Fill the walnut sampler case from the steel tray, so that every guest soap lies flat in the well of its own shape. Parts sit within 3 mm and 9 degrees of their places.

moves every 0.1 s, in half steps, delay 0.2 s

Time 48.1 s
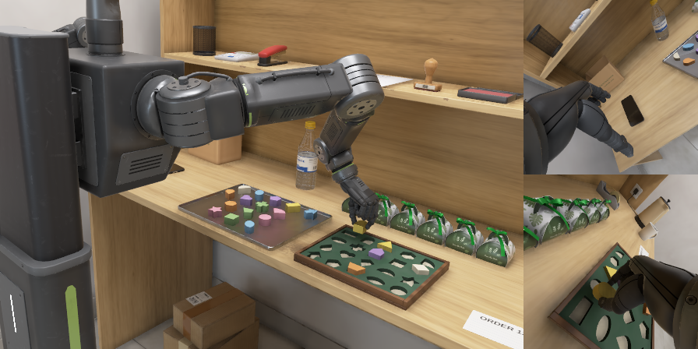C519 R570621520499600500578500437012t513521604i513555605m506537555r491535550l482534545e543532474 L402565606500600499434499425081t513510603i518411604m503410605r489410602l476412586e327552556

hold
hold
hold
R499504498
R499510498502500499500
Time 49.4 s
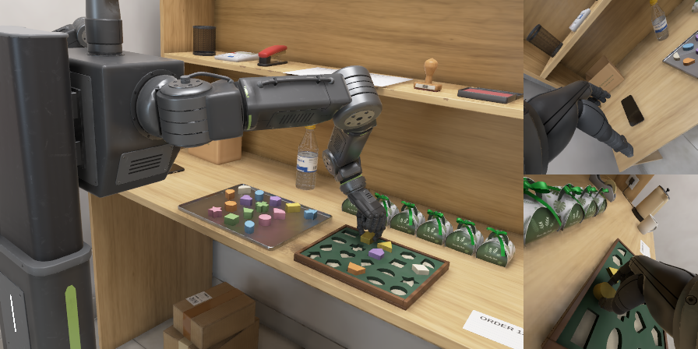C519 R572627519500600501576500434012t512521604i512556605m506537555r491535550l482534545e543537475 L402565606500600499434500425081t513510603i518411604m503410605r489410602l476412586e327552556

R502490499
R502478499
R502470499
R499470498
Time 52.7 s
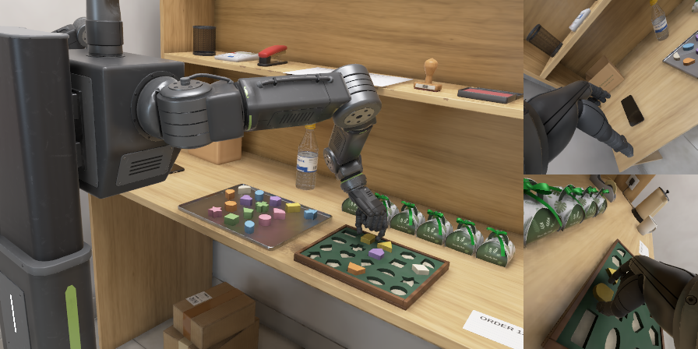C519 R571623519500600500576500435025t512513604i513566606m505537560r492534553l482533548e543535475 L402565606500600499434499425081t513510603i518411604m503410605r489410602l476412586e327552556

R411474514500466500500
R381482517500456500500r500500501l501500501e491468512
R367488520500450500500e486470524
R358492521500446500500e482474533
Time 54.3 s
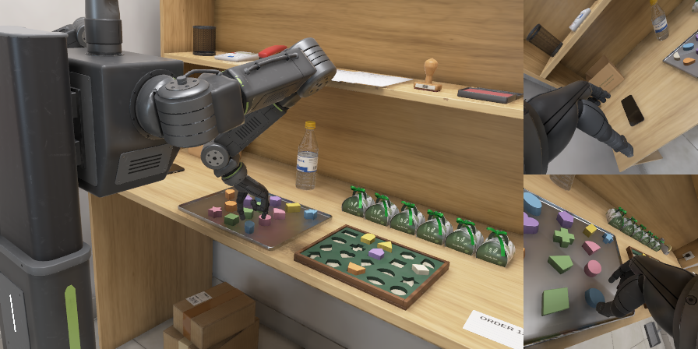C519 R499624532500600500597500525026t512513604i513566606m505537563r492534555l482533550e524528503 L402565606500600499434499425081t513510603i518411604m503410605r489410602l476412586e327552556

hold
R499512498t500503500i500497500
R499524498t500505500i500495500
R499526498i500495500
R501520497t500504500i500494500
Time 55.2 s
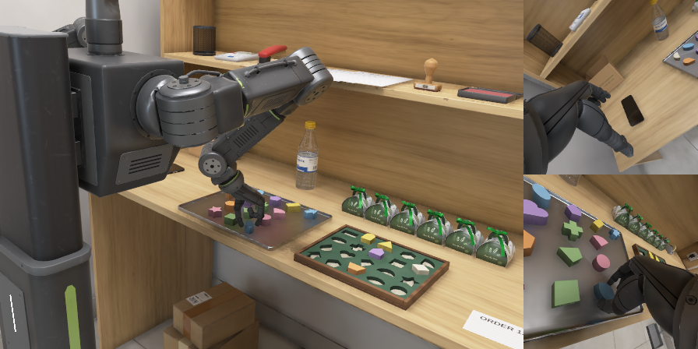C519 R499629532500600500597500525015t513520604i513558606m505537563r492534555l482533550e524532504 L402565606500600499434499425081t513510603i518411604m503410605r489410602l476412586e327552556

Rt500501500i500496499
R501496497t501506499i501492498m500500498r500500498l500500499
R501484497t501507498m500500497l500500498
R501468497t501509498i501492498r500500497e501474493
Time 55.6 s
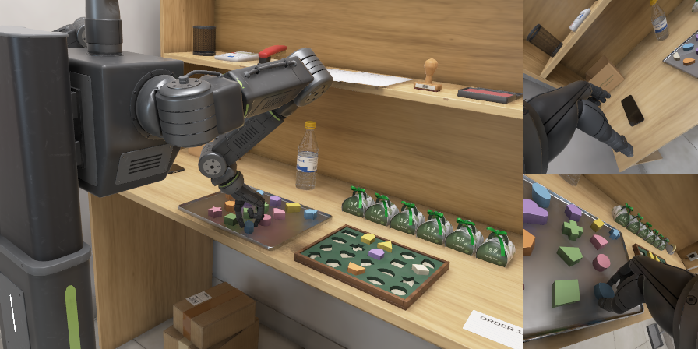C519 R499629532500600500597500525013t512520605i513554606m505537562r492534555l482533550e524532504 L402565606500600499434499425081t513510603i518411604m503410605r489410602l476412586e327552556

R508456491500496500500m500500497l500500498e507458484
R521454481500492500500r500500498l500500498e516452472
R548460459500484500500m500500497r500500498e537448447
R573470438500476500500r500500498l501501498e553450419
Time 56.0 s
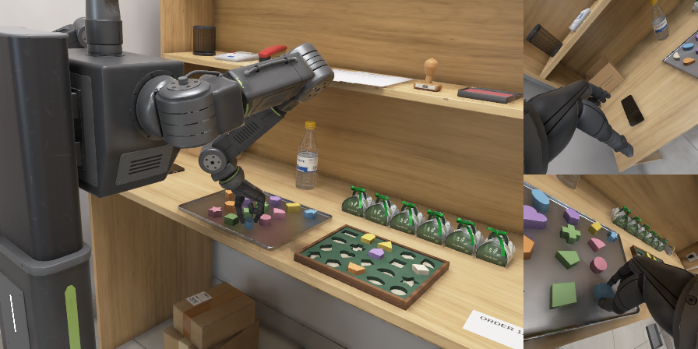C519 R499624531500600500596500526012t513521604i513554606m505537559r492534552l482533547e525526502 L402565606500600499434499425081t513510603i518411604m503410605r489410602l476412586e327552556

R595478416500470500500e577462380
R604484404500464500500m500500498r500501499l500501499e608504317
R610490398500462500500e618548249
R614494396500462500500e593580199
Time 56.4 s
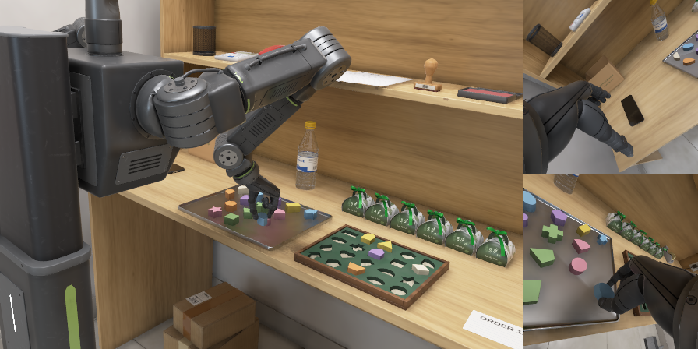C519 R511619521500600500592500539012t513521604i513554606m505537556r492534550l482534545e536520484 L402565606500600499434499425081t513510603i518411604m503410605r489410602l476412586e327552556

R615498395500462500500e541592175
R615498395500462500500e482594181
R615500398502460499500e433596212
R615502398502460499500
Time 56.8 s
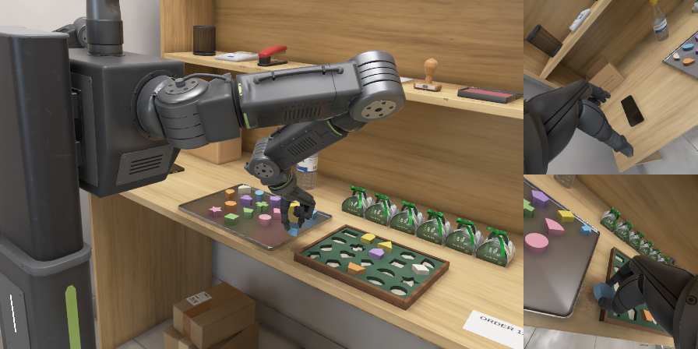C519 R532618503499600499579501561012t513521604i513554606m505537555r492535550l482534545e547533434 L402565606500600499434500425081t513510603i518411604m503410605r489410602l476412586e327552556

R615506398502460499500e392576310
R615508398502460499500e404546368 Le497494499
R611510400501462497500
R603512407500466496500
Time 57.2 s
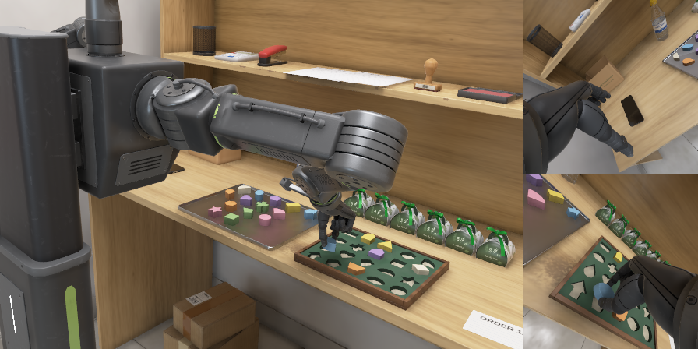C519 R550619487498600500563501577012t513521604i513554606m505537555r492535550l482534545e531546399 L402565606500600499434499425081t513510603i518411604m503410605r489410602l476412586e327551556

R582512430502476495500
R555516455502484496500
R527514475501492497500
hold
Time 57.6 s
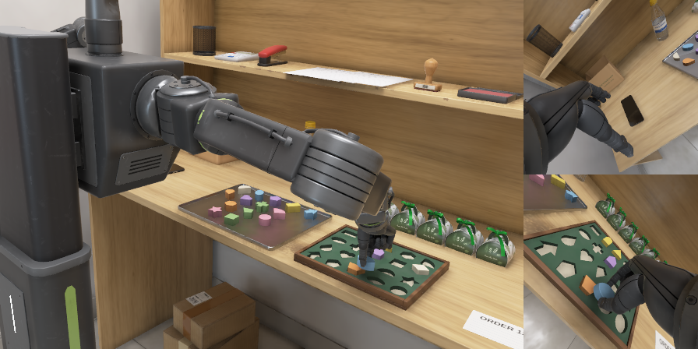C519 R564621475500600500551500586012t513521604i513554606m505537555r492535550l482534545e525546393 L402565606500600499434499425081t513510603i518411604m503410605r489410602l476412586e327551556

hold
hold
hold
hold
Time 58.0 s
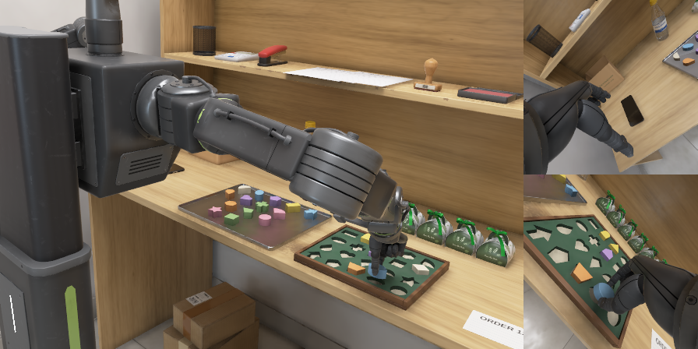C519 R566622472500600500549500587012t513521604i513554606m505537555r492535550l482534545e525546393 L402565606500600499434499425081t513510603i518411604m503410605r489410602l476412586e327551556

hold
R498500501
hold
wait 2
R498504501501500502500t499508499r500501499
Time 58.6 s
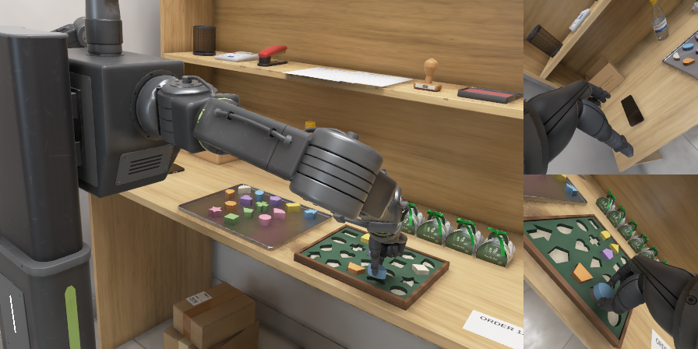C519 R566622473500600500549500587012t513521604i513554606m505537555r492535550l482534545e525546393 L402565606500600499434499425081t513510603i518411604m503410605r489410602l476412586e327551556

R498508501501502502500
R500514500
R500518500
R500522500t502508498
R497522499
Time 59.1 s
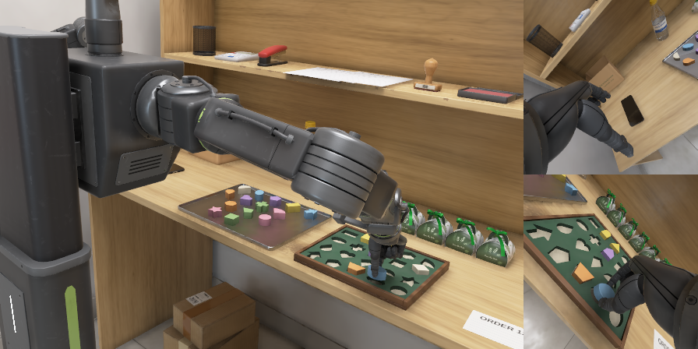C519 R566624473500600500550500587012t511521605i513554606m505537555r492536549l482534545e526546394 L402565606500600499434499425081t513510603i518411604m503410605r489410602l476412586e327551556

R499516498
hold
hold
hold
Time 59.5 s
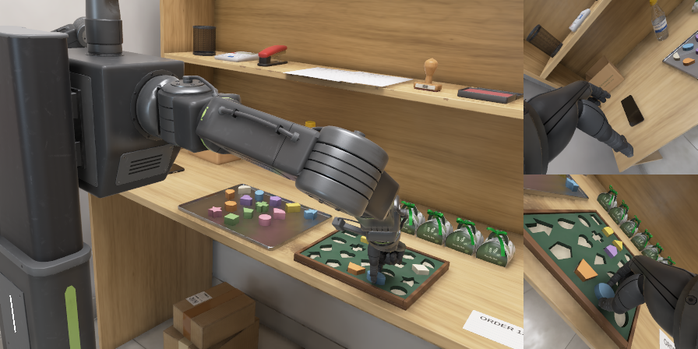C519 R566627473500600500550500587012t512521605i513554606m505537555r492536549l482534545e527546395 L402565606500600499434499425081t513510603i518411604m503410605r489410602l476412586e327551556

R497500499t501506499i501494499
Rt500502500i500498500
Rt500499500i500501500
R499500498t500499500
Rt500498500i500502500
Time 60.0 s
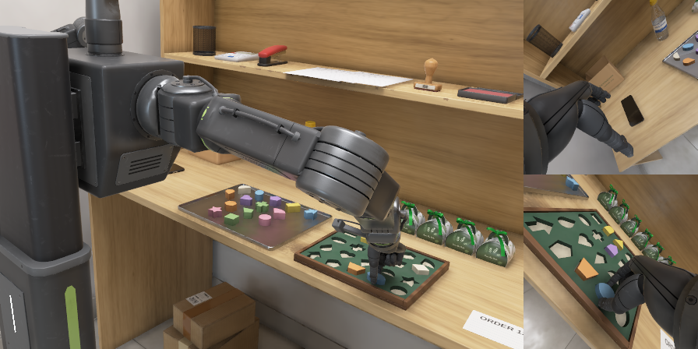C519 R566628473500600500550500587013t512520605i513555606m505537555r492536549l482534545e527546395 L402565606500600499434499425081t513510603i518411604m503410605r489410602l476412586e327551556

R499498498500502500500t500498500i500502500
R500486500t500495500i500507500m500500501r500500501l500500501
R499472503i500509499m500499503r500499503l500499502
R495462512499500498500t501498500i500506499m500500505r500499504l500499503
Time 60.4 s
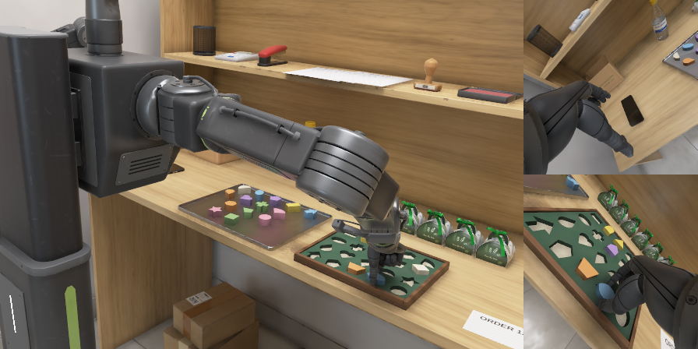C519 R566628473500600500550500587016t512518605i513557606m505537555r492536549l482534545e527546395 L402565606500600499434499425081t513510603i518411604m503410605r489410602l476412586e327551556

R490460527i500502500m500500505r500499504l500499503
R478466563500498500500m500500504r500499503l501499502
R468472598500496500500i500499500r500500502l500500501
R458482632500494500500l500500501
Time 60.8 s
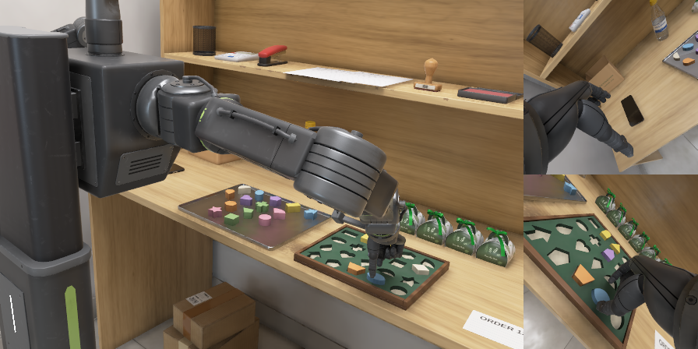C519 R566622476500600500550500586023t513515605i513564606m505536560r492534554l482533548e527545395 L402565606500600499434499425081t513510603i518411604m503410605r489410602l476412586e327551556

R452488651500494500500r500500501l500500501
R448492660500494500500
R448496663502494499500
R447498661502494499500
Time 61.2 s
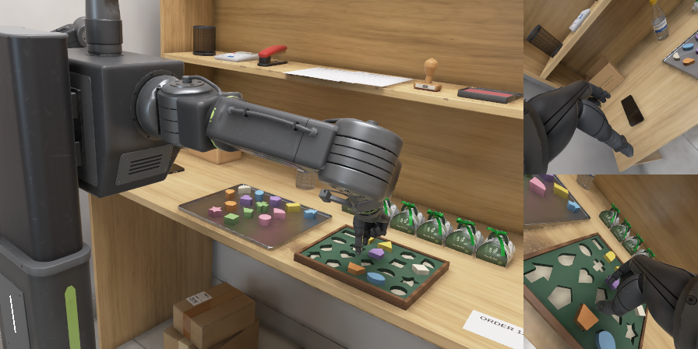C519 R559619497500600499548501588022t513515605i513563605m505536562r492534555l482533550e539544412 L402565606500600499434499425081t513510603i518411604m503410605r489410602l476412586e327551556

R447502661502494499500
R447504661
R448508660502494499500e513514665
R450512655e499516660
